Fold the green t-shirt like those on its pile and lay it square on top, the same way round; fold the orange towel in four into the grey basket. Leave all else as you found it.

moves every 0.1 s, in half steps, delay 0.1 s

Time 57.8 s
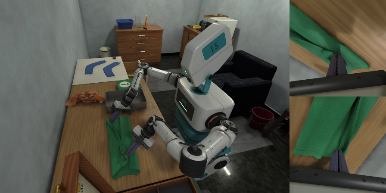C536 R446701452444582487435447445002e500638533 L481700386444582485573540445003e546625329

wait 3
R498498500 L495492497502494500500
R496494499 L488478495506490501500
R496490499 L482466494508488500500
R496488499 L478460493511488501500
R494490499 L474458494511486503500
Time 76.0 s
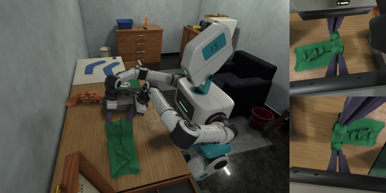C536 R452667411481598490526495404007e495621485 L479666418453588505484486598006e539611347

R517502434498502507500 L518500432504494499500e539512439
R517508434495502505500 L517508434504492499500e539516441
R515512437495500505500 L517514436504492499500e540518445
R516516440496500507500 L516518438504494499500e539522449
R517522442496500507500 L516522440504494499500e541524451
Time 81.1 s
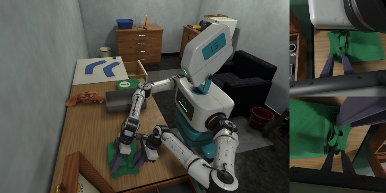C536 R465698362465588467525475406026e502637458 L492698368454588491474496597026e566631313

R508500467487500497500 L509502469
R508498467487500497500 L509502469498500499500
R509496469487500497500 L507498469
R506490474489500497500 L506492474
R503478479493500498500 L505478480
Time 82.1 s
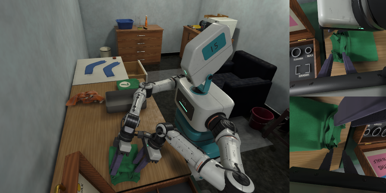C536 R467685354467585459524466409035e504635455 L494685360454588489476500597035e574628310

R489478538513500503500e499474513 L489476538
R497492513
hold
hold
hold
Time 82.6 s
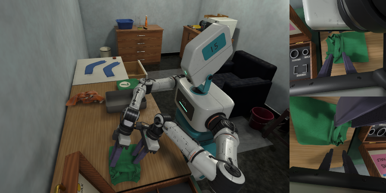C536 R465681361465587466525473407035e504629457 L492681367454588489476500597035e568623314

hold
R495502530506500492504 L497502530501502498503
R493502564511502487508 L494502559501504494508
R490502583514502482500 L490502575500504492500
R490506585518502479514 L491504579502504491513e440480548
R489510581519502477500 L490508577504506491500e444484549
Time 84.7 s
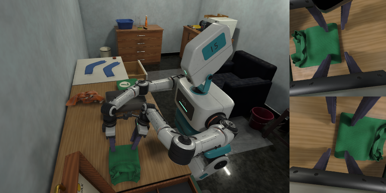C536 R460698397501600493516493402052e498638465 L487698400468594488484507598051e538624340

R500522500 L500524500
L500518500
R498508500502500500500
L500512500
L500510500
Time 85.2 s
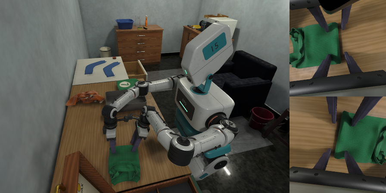C536 R460702397501600492516492402052e497640466 L487702400467593487484508598051e537626340

R500510502 L500508500
hold
hold
R498508500502500500493 L500508498502500500494
R500508498 L501508496
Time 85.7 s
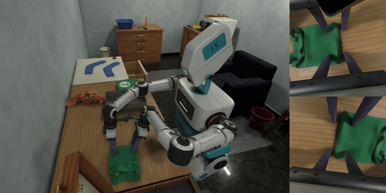C536 R460702397501600492516492402052e497640466 L487701400467594487484508598051e537626340

R501508496504500499487 L501508494502500500488
R501508494 L502508491
R501508494502500501493 L502508491501500498489
R501508494 L502508493
R499510494502500500492 L501506494502500500492
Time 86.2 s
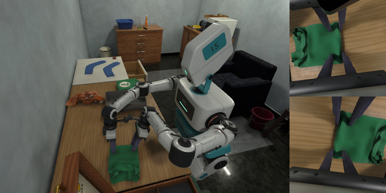C536 R460702395501600492516492402033e498640464 L487701398467594487484508598033e538626339

R500508492 L502506491
R501508494502500500493 L502508491502500500493
R500508492 L502508491501500498500
R500508492502500501490 L502508491501500498490
R502508491502500501490 L501508489501500498490
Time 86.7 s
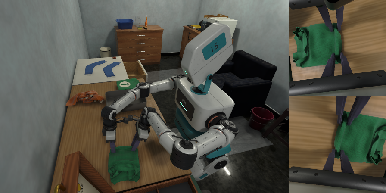C536 R460702393501600492516492402012e500640461 L488701397467594488484507598012e539626337

R502508491502500500494 L504508491500500498494
R501508494500500500494 L502508493500500498495
hold
R499506496
hold
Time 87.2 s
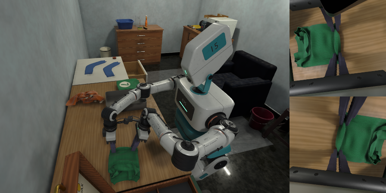C536 R461702392501600493516493401007e501640460 L488701396467594488484507599008e540626335

hold
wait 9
R500506498 L503506497
R500498498e500494498 L503498497e500494500
R500484498e501482498 L501486498e500482500
R500470498e501470498 L501472498e500470500
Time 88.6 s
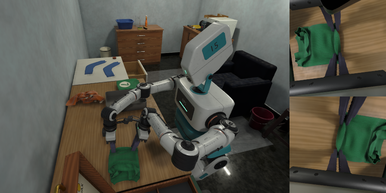C536 R460701392501600493516493401007e501639459 L488700395467594488484507598007e540625335

R500456500e501460498 L500456500e500462500
R500458500e500460500 L500456500e500460500
R500460500e500462500 L500460500e500460500
R500462500e500462500 L500462500e500462500
R500464500e501464498 L500464500e500464500
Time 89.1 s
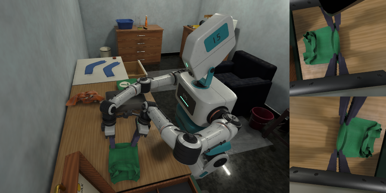C536 R461689392501600493516493401007e501629459 L488689395468594488484507598007e541615335

R500470500e500468498 L500470500e500468500
R500470500e500470500 L500470500e500470500
R500470500e500470500 L500470502e498470500
R500470500e500468500 L500468502e498468500
R500466500e500466498 L500466500e500466498
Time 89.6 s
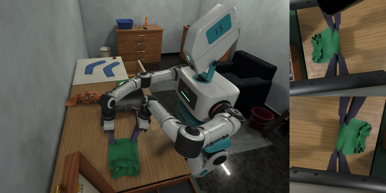C536 R461680392501600493516493401007e501620459 L488680395468594488484507598007e541606335

R500464500e500464498 L502464500e500464498
R500462500e500460500 L502462500e500460500
R500462500e500462500 L500462500e500462500
R498464500e500464500 L500466500e500464500
R500466500e500464498 L500466500e500464500
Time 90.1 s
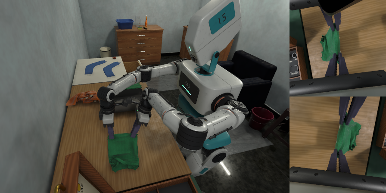C536 R461670392501600493516493401007e501610459 L488670395467594488484507598007e541596335

R500470500e500468500 L500470500e498468500
R500480500e500474500 L500480500e498474500
Re498490500 Le498488500
hold
hold
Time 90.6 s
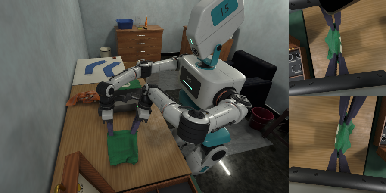C536 R461665392501600493516493401007e501603459 L488664395468594488484507598007e540589335

hold
hold
L500498500
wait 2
R501474504500502500500 L503474503500504500500
R504450507500506500500 L503448505500506500500
R505438513500508500500 L506438507500508502500
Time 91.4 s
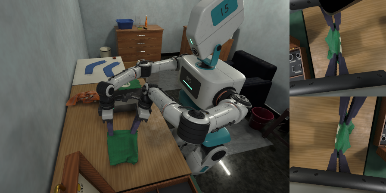C536 R461663392501600493515493401007e501602460 L488662395467594489485507599007e541588335

R506440515500508500500 L506438507500508500500
R508444515500512500500 L506442507500512500500
R509448520500516500500 L508448506500514500500
R512454524500520500500e490472533 L512454505500520500500e518478489
R513458528500524500500e489472538 L512458507500526500500e519482487
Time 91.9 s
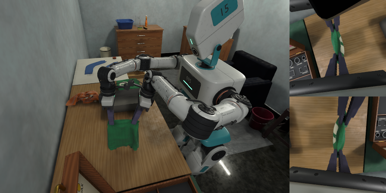C536 R463647396500600493504493400007e499594465 L490646397466594492495507600007e544582334

R516462531500528498500 L514462507500528500500e520488483
R519464535500530498500 L516464506500530500500
R521466536500532500500 L516466506500532500500
R522468538500532500500 L514468505500532500500
R522474538501532498500 L512472505500532500500
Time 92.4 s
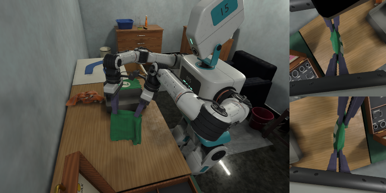C536 R467636405497600493478492403007e495588478 L494636399465594502523506597007e549578330

R522476538501532498500 L510478506500532500500
R523478535500532500500 L507480504500532500500
R523480534500534500500 L505482505500532498500
R522482532501534498500e501484531 L504482507500532498500
R522484532501532498500e506472532 L502484508500532500500
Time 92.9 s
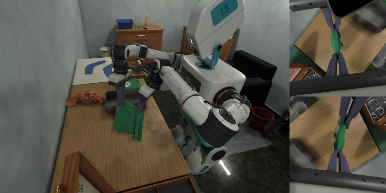C536 R474630415495600493449492414007e494586489 L496629400467594513551506586007e552580326

R524484529500532500500e508466533 L502484508500532502500
R524484529500532500500e506476532 L504484509500532500500
R522486530500532498500e503488528 L502486510500532500500
R521488528500530498500e504490526 L500488510500530500500
R523490525502530500500e505488521 L500490510500530500500
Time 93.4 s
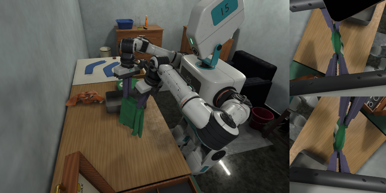C536 R480625423494600495425492434007e495579498 L497625403472594522575506566007e552582325

R523490525502528500500 L500490510500528500500
R520492524500526498500 L499492511500526500500
R518494522500526498500 L499494511500526500500
R519496520500524500500 L499496511500524500500
R519496518500522500500 L500498508500522500500
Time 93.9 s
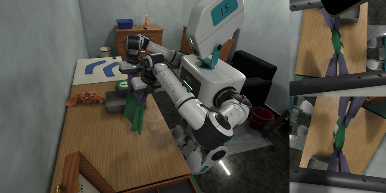C536 R486623430493600497411493456007e497577504 L497622406479594529590506544007e550584327

R516498517502522500500 L500498508500522500500e493502506
R514500515502518500500 L498498507500518502500e495498505
R508500508500510498500 L497498505500510502500
R505498503500504498500 L500500502500504500500
R500500500
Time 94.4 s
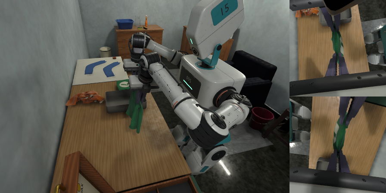C536 R490623434493600498404493472007e498576508 L497622408484593532596507528007e548584328

hold
hold
hold
hold
hold
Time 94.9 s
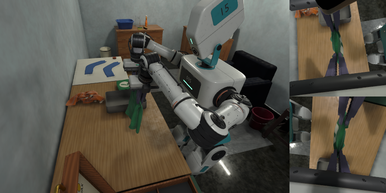C536 R490623434493600498404493472007e497576508 L497622408484593532596506528007e548584328

hold
hold
hold
hold
hold
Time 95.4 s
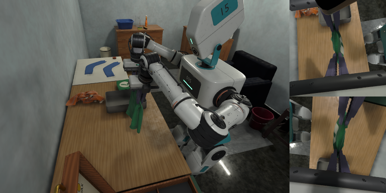C536 R490623434493600498404493472007e497576508 L497622408484593532596507528007e548584328

hold
hold
hold
hold
hold
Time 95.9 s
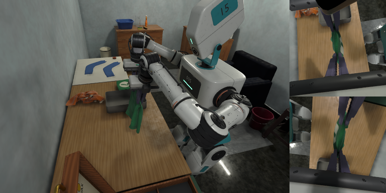C536 R490623434493600498404493472007e497576508 L497622408484593532596507528007e548584328

hold
hold
hold
hold
hold
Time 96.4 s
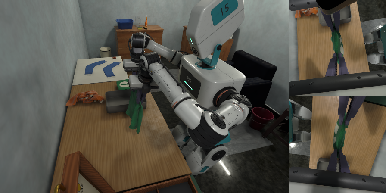C536 R490623434493600498404493472007e497576508 L497622408484593532596507528007e548584328

hold
hold
hold
hold
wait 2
B499500496
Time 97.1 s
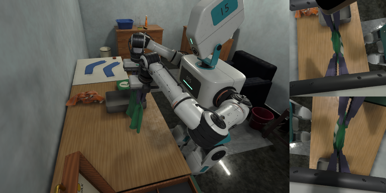C536 R490623434493600498404493472007e497576508 L497622408484593532596507528007e548584328

B498500490
B497500483
B495500476
B494500468
L500498502 B493500462
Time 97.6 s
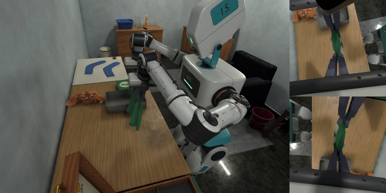C536 R491623441493600499403493478007e502576513 L496622414486593533597506522007e544584331

R500500502 B492501456
R500500502 B491501450
L500500500 B490500444
L500500502 B489500439
B488501435
